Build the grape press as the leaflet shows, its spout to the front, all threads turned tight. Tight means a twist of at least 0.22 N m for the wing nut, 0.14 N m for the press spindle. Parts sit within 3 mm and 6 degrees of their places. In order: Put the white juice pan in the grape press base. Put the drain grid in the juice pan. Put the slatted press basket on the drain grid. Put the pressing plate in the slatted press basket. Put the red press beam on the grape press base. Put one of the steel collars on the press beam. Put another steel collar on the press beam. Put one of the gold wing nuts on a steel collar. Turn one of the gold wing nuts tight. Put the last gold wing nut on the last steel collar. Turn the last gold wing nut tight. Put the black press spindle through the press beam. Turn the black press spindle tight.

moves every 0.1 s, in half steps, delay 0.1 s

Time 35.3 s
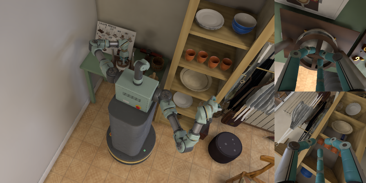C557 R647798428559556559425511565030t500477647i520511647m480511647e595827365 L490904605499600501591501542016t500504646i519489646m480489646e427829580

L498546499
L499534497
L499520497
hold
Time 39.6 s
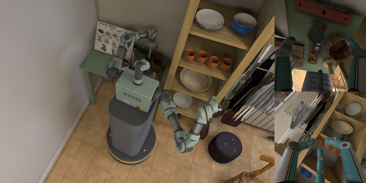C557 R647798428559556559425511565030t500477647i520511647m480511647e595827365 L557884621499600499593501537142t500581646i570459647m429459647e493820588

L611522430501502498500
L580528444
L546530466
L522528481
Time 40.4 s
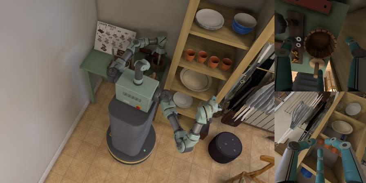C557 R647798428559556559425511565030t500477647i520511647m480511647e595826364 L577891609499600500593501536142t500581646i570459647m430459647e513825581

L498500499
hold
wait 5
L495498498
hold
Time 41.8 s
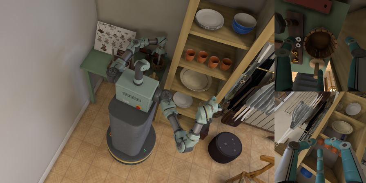C557 R647798428559556559425511565030t500477647i520511647m480511647e595826364 L577892609500600500593501536142t500581646i570459647m430459647e512826581

L494564499
L494574499
L496566498
L496550498
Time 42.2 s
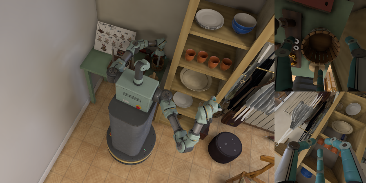C557 R647798428559556559425511565030t500477647i520511647m480511647e595826364 L576900609500600500593500536142t500581646i570459647m430459647e512831581

L499528497
L498512499
hold
hold
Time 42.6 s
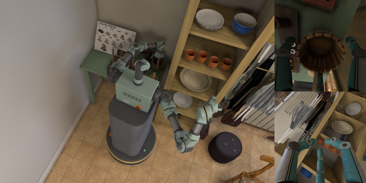C557 R647798428559556559425511565030t500477647i520511647m480511647e595826365 L576906609500600500593500536142t500581646i570459647m430459647e513835581

hold
Lt500495500i497502500m504502500
Lt500487500i490506500m511506500
hold
Lt500490500i491505500m509505500
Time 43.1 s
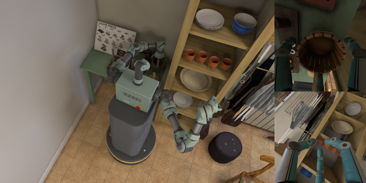C557 R647798428559556559425511565030t500477647i520511647m480511647e595826364 L576907609500600500593500536141t500578647i568461647m432461647e513835581

Lt500502500i499500500m501501500
Lt500499502i495503502m506504502
Lt500493503i488507503m513508503
Lt500489502i484510502m517510502
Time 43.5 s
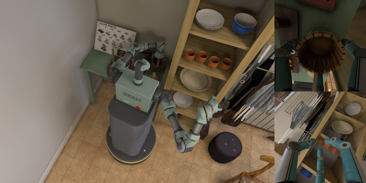C557 R647798428559556559425511565030t500477647i520511647m480511647e595826364 L576907609500600500593500536123t500570647i560465647m440465647e513835581

L496496498m516509502
L496484498t500486500i482509500m518510500
L496466498
L494432499
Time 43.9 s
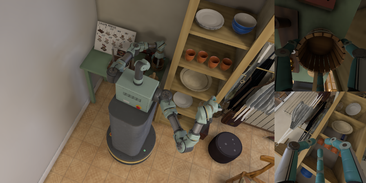C557 R647798428559556559425511565030t500477647i520511647m480511647e595826364 L576906609500600500593500536118t500568647i558467648m442467648e513835581

L489398499i482510501m519511501
L480366500
L470348499
L454340499
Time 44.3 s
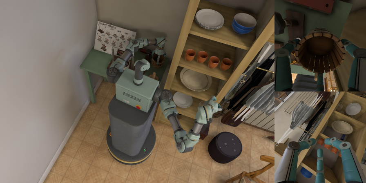C557 R647798428559556559425511565030t500477647i520511647m480511647e595826364 L575891609500600500593500536118t500568647i558467648m442467647e510827582

L440340497e441404515
L425346496
L411354497
L395364498500502500500
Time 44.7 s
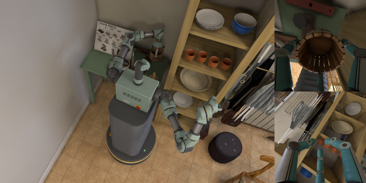C557 R647798428559556559425511565030t500477647i520511647m480511647e595826364 L568870609500600500593499536118t500568647i558467648m442467647e501811585

L384372498
L375384495
L366394494
L357406494
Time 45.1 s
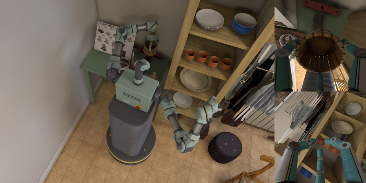C557 R647798428559556559425511565030t500477647i520511647m480511647e595827365 L549848609501600501594499535118t500568647i558467648m442467647e485798586

L351414494
L346426491
L340438489
L337462485497502501500
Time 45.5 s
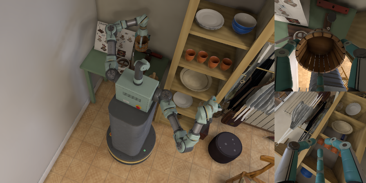C557 R647798428559556559424511565030t500477647i520511647m480511647e595827365 L526835608501600501594499535118t500568647i558467648m442467647e464790584

L337488485
L349530484
L364570484
L392608486
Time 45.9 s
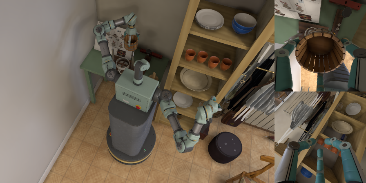C557 R647798428559556559425511565030t500477647i520511647m480511647e595827365 L502835606501600500594499534118t500568647i558467648m442467647e442790578

L420634488
L445648490
L464656492
L477654492
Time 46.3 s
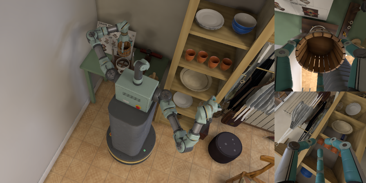C557 R647798428559556559425511565030t500477647i520511647m480511647e595827365 L490852605500600500594500534118t500568647i558467648m442467647e427802576

L485646493
L492624494i482509501m519510501
L495602496
L497572497
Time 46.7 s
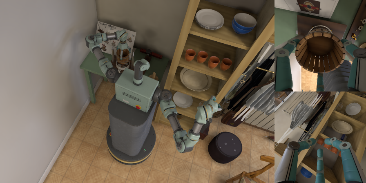C557 R647798428559556559424511565030t500477647i520511647m480511647e595826365 L487876604500600499594500534118t500568647i558467648m442466647e423814576

L499548497
L498528499
L498516499
hold
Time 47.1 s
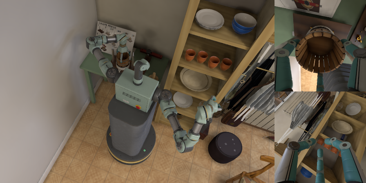C557 R647798428559556559425511565030t500477647i520511647m480511647e595827365 L487886604500600499594500534118t500568647i558466648m442466647e423819577

hold
hold
L501496498
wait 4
L501496498
hold
hold
L501516498502500501500
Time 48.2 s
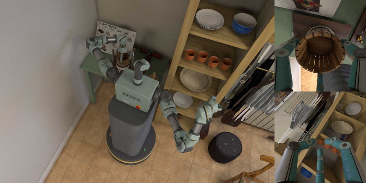C557 R647798428559556559425511565030t500477647i520511647m480511647e595827365 L487887604500600499594500534118t500568647i558466648m442466647e423820577

L502534496
L502542496
L499536497
L498522499
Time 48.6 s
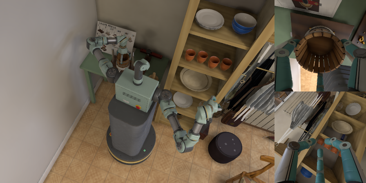C557 R647798428559556559425511565030t500477647i520511647m480511647e595827365 L488891604500600500594500534118t500568647i558466648m442466647e423821577

hold
hold
hold
hold
hold
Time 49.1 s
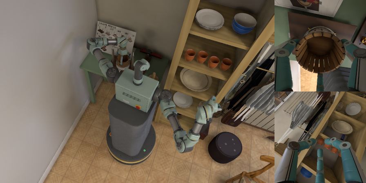C557 R647798428559556559425511565030t500477647i520511647m480511647e595827365 L487895604500600500594500534118t500568647i558466648m442466647e424823578

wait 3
L499500497t500494501i491505501m510505501
Lt500501500i500500501m500500501
Lt500502500i501499500m499499500
Lt500503500i502499500m498499500
L498498499t500503500i503498500m497499500
Lt500508500i507496500m493496500
hold
Lm495497500
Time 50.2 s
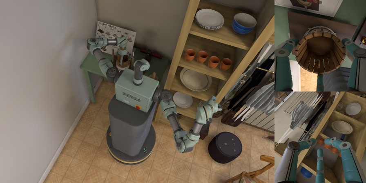C557 R647798428559556559425511565030t500477647i520511647m480511647e595827365 L487895604500600500594500534126t500572647i561464648m439464647e424823578

Li502499499
hold
L499488497
L499472497
L499452497
